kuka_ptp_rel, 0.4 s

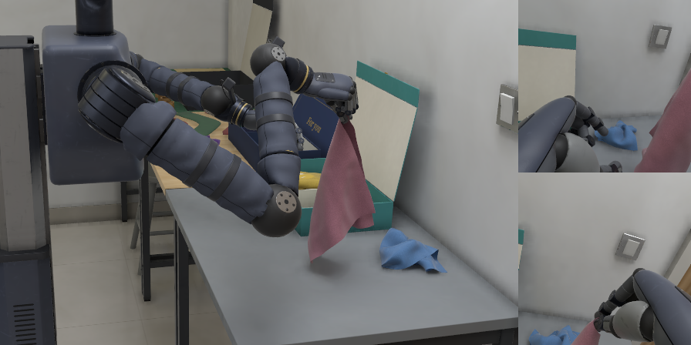R joints 52 15 -40 124 7 -105 67, 554 -51 1160, 44 27 -86, 89 -28 37, 0, tips 14 42 126, 18 52 126, 6 45 63, -10 43 56, -22 42 51. L joints 46 71 -66 130 16 -28 108, 493 141 1036, 24 -72 -65, -96 -9 -26, 22, tips 15 -21 124, 15 -73 125, 6 -44 74, -10 -40 66, -22 -39 60. Torso joints 741. Base. Camera -38 -1567 1556, 25 92 -31, 97 -25 2

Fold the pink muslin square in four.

R: PTP_REL {A1 2.21, A2 -1.72, A3 -3.28, A4 -1.77, A5 -4.38, A6 -2.08, A7 0.58}
R: GRIP(0.5)
L: PTP_REL {A1 -10.99, A2 1.09, A3 4.52, A4 -2.01, A5 -11.69, A6 6.54, A7 7.14}
L: GRIP(22.2)
